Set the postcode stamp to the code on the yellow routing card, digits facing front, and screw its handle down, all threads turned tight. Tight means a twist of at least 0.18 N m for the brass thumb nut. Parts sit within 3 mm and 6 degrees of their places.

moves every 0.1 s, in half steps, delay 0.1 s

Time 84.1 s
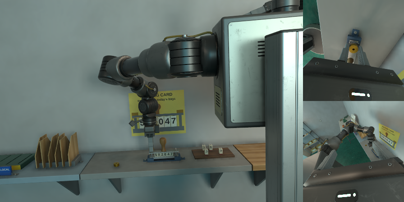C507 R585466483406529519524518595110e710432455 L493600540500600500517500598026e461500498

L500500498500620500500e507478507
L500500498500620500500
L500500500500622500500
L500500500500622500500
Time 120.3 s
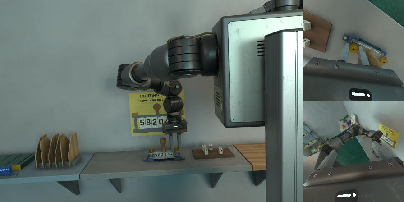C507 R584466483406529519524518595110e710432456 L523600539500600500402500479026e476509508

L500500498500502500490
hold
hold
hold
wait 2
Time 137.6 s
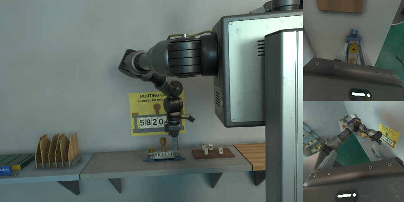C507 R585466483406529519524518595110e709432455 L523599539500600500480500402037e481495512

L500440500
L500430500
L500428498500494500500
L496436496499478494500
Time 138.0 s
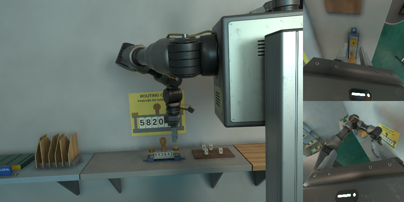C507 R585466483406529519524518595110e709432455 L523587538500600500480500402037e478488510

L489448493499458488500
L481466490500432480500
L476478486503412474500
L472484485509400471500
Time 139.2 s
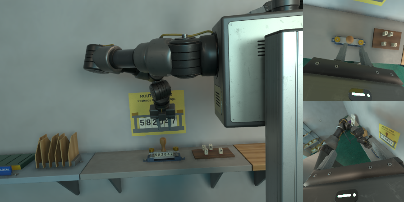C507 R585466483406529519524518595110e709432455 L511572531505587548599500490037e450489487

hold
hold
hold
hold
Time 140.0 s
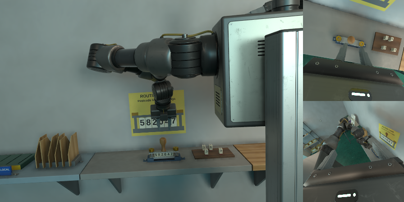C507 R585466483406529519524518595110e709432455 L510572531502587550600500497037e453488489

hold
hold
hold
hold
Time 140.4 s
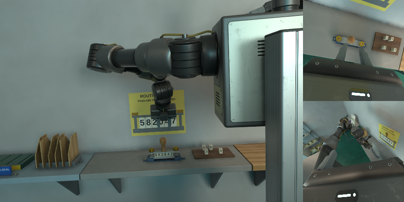C507 R584466483406529519524518595110e709432455 L510572531502587550600500497037e453488489

done
